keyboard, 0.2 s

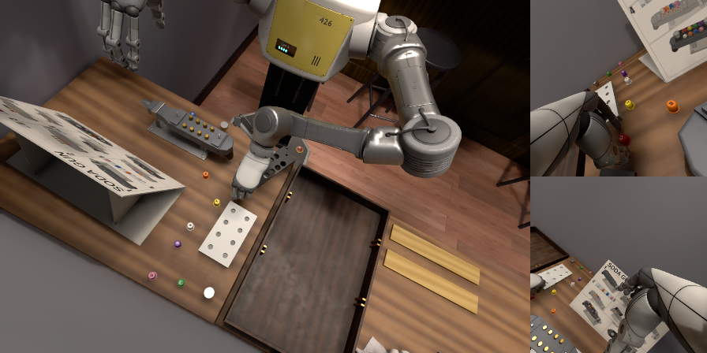R -152 392 448, 0 100 0, -35 0 -94, 104, tips 9 -10 133, 25 112 135, 7 113 135, -11 113 131. L 69 739 309, 0 100 1, 35 -1 94, 21, tips 14 -25 134, 16 -77 135, 7 -47 80, -11 -43 71. Base. Camera 766, 17 89 42, 98 -19 0

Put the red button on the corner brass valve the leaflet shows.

L> d1 f2 x1
